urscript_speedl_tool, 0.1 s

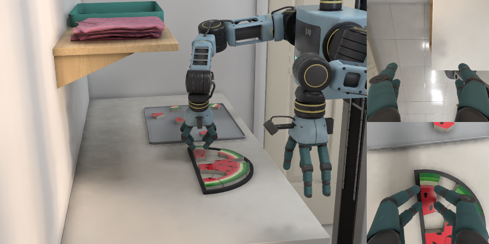R 37 552 1446, 0 95 31, 100 -1 2, 25, tips 19 -22 130, 19 19 129, -19 19 129, -19 -19 129. L 244 440 944, 0 100 0, -12 0 99, 112, tips 19 66 131, 19 -66 131, -19 -66 131, -19 66 131. Base. Camera 602, -1 32 95, 100 2 0

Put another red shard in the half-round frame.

speedl(in_tool([0.211, -0.038, 0.046, 0.06, 0.09, -0.19]), a=5) # right
rq_move(202) # right
set_thumb([0.000, -0.127, 0.033]) # right
set_index([0.000, 0.186, 0.059]) # right
set_middle([0.000, 0.179, 0.059]) # right
set_ring([0.000, -0.189, 0.059]) # right
speedl(in_tool([0.000, 0.000, 0.000, 0.00, 0.00, 0.00]), a=5) # left
rq_move(0) # left
set_thumb([0.000, 0.000, 0.000]) # left
set_index([0.000, 0.000, 0.000]) # left
set_middle([0.000, 0.000, 0.000]) # left
set_ring([0.000, 0.000, 0.000]) # left
set_base([0.000, 0.000, 0.00])
